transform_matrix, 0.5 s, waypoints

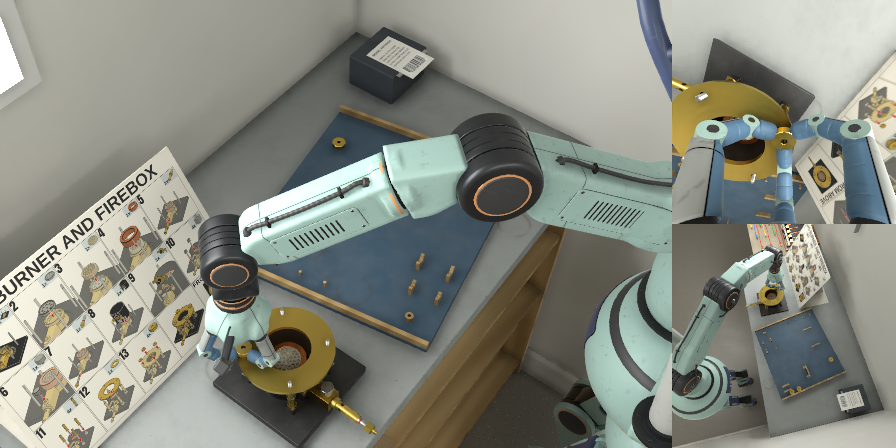R 469 466 97, 0 0 -100, 100 -1 0, 19, tips 0 -17 132, 15 8 132, -15 9 132. Base. Camera -48 901 1229, 39 -49 -78, -79 -61 0
matrix: 0.007 1.000 0.004 0.469 1.000 -0.007 -0.002 0.466 -0.002 0.004 -1.000 0.097; gripper: 0.019; thumb: 0.000 -0.017 0.132; index: 0.015 0.008 0.132; middle: -0.015 0.009 0.132
base: 0.000 0.000 0.000

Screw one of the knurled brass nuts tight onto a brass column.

matrix: 0.927 0.375 0.000 0.469 0.375 -0.927 0.000 0.466 0.000 0.000 -1.000 0.097; gripper: 0.004; thumb: 0.000 -0.011 0.128; index: 0.006 0.006 0.127; middle: -0.008 0.002 0.127
